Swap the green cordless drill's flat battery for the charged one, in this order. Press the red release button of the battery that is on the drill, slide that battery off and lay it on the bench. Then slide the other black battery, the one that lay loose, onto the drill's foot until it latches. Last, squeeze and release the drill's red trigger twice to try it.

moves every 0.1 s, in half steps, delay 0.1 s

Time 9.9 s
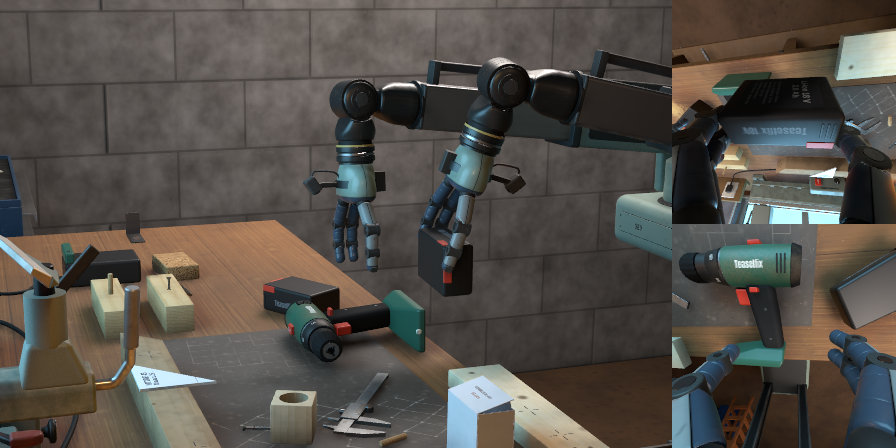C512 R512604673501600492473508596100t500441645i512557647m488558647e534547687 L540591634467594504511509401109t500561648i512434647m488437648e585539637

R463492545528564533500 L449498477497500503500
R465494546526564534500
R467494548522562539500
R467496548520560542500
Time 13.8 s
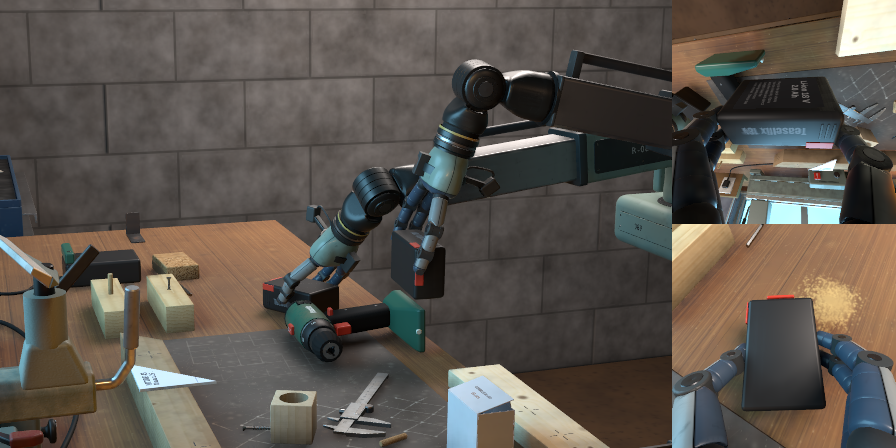C512 R491624699452577543567499575068t500456645i512540647m488540646e543576683 L531592633466594503511508401108t500560648i512433646m488436647e576539634

R500400510482486488500 L481500580
R500420500472478480500 L483500579
R499436494465474477500 L481502577
R499446492462470474500 L481502577
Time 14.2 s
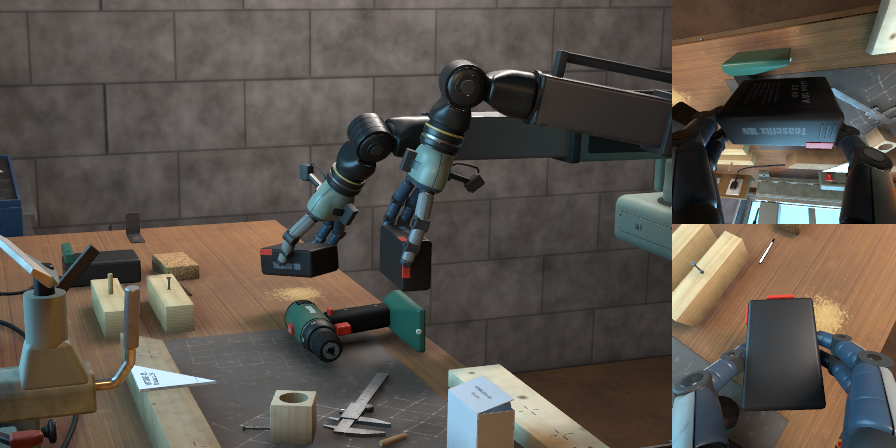C512 R490609700456585530560503580068t500456645i512540647m488540646e541560689 L527592646466594503511507401108t500560648i512433646m488436647e573540645

R499450492460470473500 L481502577
R500450490460468473500 L481500577
R500450490459468474500 L481500577
R500450490458468479500 L483500579
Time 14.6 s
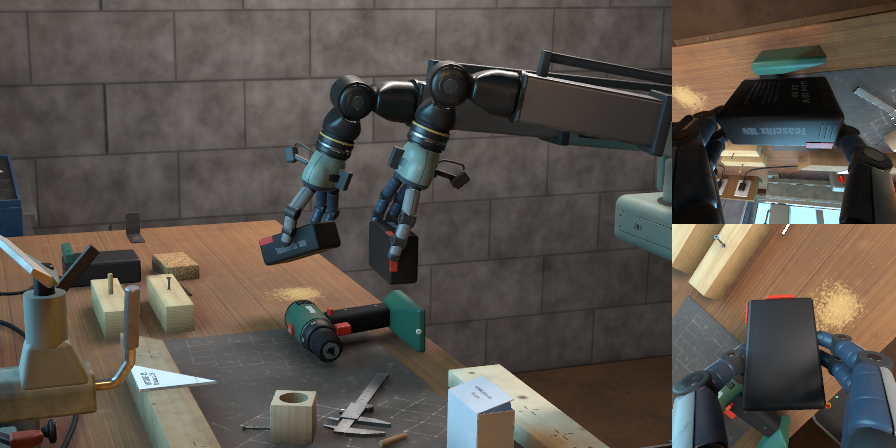C512 R490601698468595502546514588068t500456645i512540647m488540646e535548701 L524593659466594503511507401108t500560648i512433646m488436647e570540656

R500452490457468483500 L481500580
R502454488456468490500 L480500584
R502456488457468496500 L479500586
R503456487455468502500 L478500588
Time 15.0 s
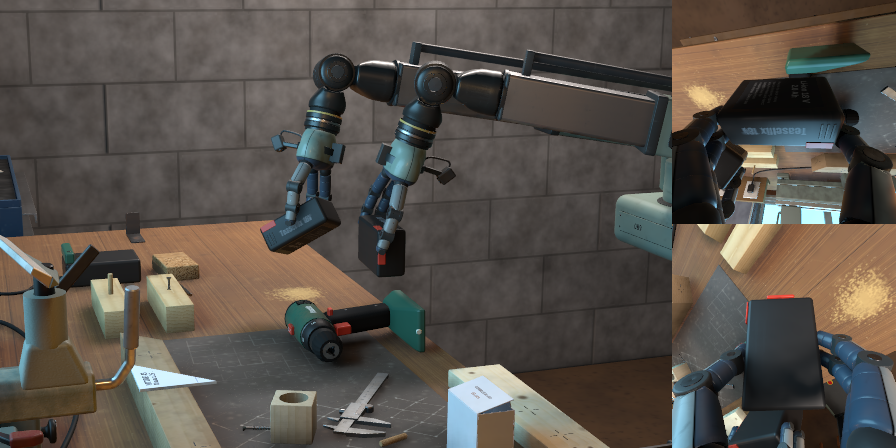C512 R490593695480593470529535589068t500456645i512540647m488540646e527540717 L519594675466594503511507401108t500560648i512433646m488436647e565541670

R503456487454468509500 L479500589
R504458485453468513500 L478502590500502500500
R507460482452468518500 L478502590
R505460481451470519500 L478506588
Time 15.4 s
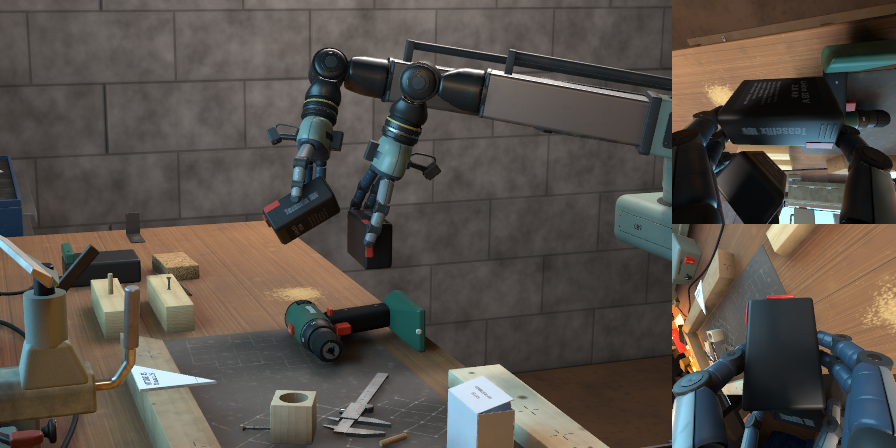C512 R491587692483582446513556582068t500456645i512540647m488540646e526540726 L516595688466594503511507401108t500560648i512433646m488436647e562541680

R505462481451472519500 L480512582500500500500
R506464479455474517500 L485530563
R506466479459476516500 L491548539
R506470479465478515500 L498566519
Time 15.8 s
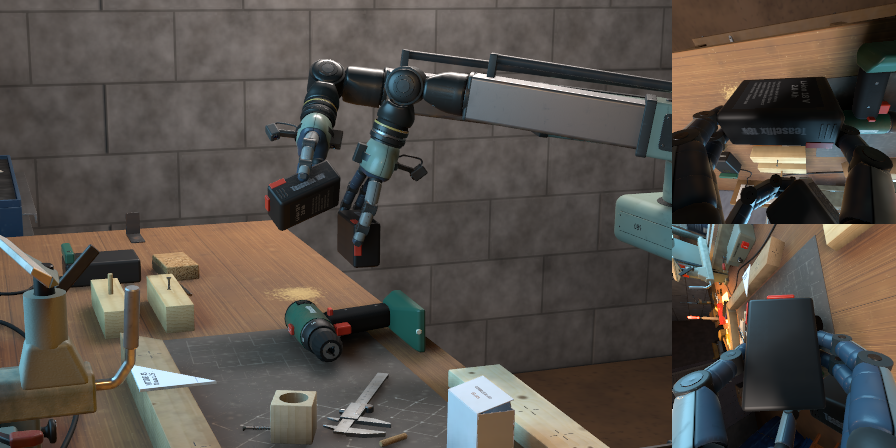C512 R491580688486560421491579561068t500456645i512541647m488540646e525546736 L512600702466594503511507401108t500560648i512433646m488436647e557546694

R505474481470482512500 L499576507
R505478484477486510500 L502578501
R506484487482490506500 L503574500
R504488488488492506500 L503558500
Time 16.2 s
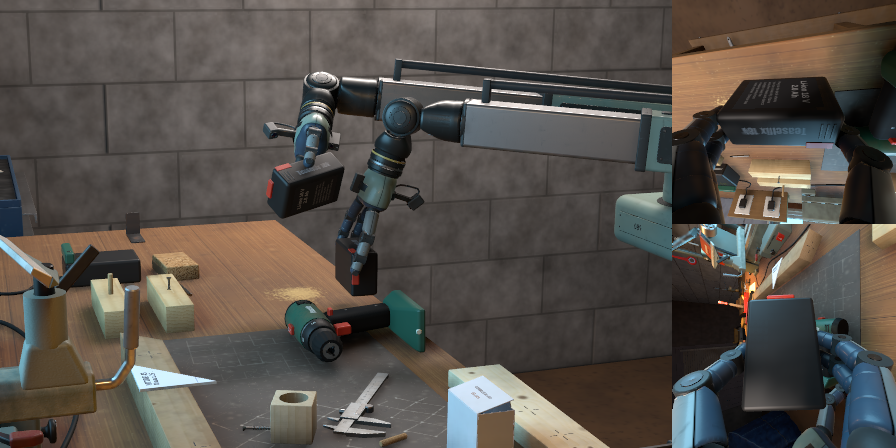C512 R492577685491546412481586547068t500456645i512541647m488540646e523550738 L512614703466594503511507401108t500560648i512433646m488436647e556558694

R506492489 L503540500t500477502i500515504m500514503
R505494491 L503520500t500492501i500505501m500505501
Lt500501500i500499500m500499500
R504496495 Lt500503500i500497500m500497500
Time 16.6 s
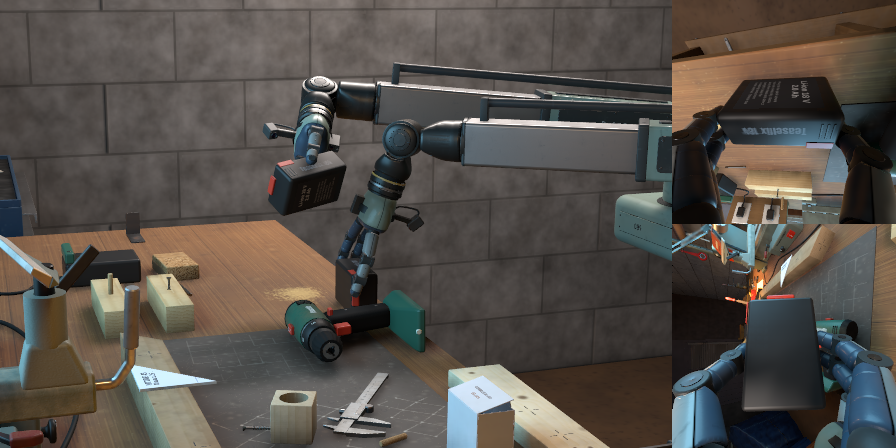C512 R493576683492543410479587544068t500456645i512541647m488540646e523551738 L512620703466594503511507401112t500562648i512432646m488435647e557562695

R504496495 Lt500504500i500495500m500495500
R503496493 Lt500509499i500495501m500493500
L501498498t500510498i500496501m500494500
R502496494 Li500499501
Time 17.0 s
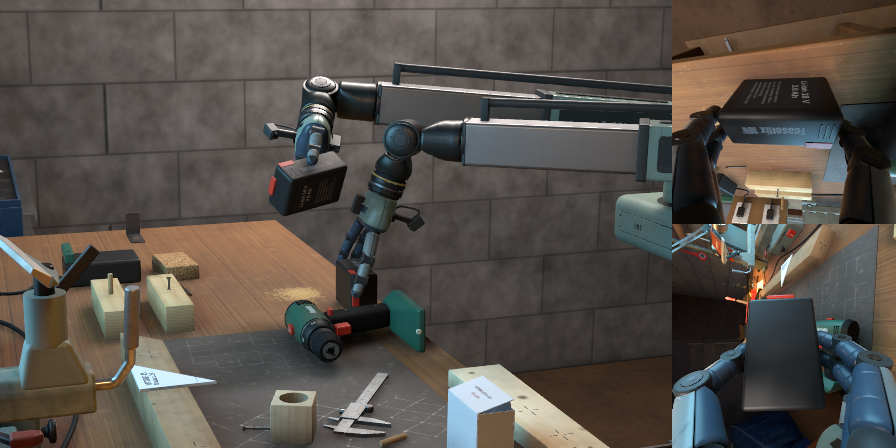C512 R493576683492544410479587544068t500456645i512541647m488540646e523551737 L512620703466594503511507401126t500570647i512425646m488428647e557562695

R504496495 L501494498t500503499i500502501
R504496495 L501472498
R504496495 L501444498i500503501
R502494494 L504418495
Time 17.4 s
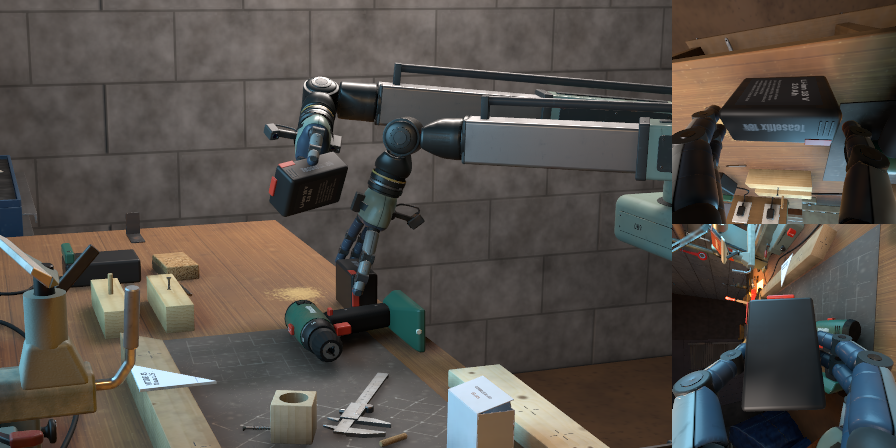C512 R493576682492544410479587544068t500456645i512541647m488540646e523551737 L512618703466594503511507401126t500575646i512425647m488426647e557562694

R502494494 L503404490i500501500
R502496494 L505396475503506503500
R504496495 L504394460507516503500i500499500
R504496495 L502404437516532508500
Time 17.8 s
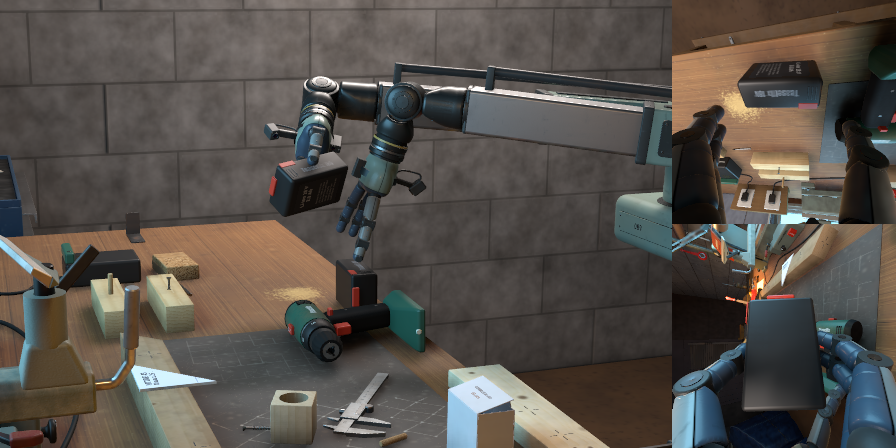C512 R493576681492544410479587544068t500456645i512541647m488540646e523551736 L512600700465594505508509401126t500576646i512427647m488426647e557546690

R505496494 L499416422524544512500
L495424411530552514500
R502496494 L495428408531554515500
R502496494 L495428408529554521500
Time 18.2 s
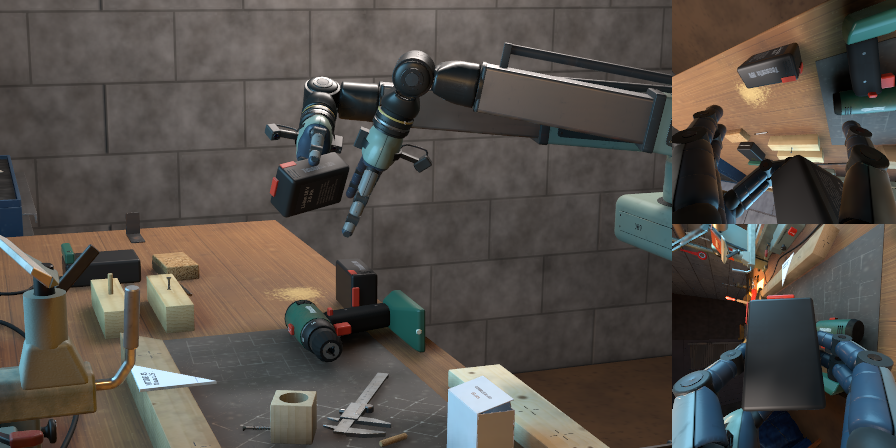C512 R494576680492544410479587544068t500456645i512541647m488540646e523551735 L512588689464589526483521404126t500576646i512426647m488426647e558539674

L495430411527552527500
L495432414524546537500
L496436417520540545500
L497438418520536552500
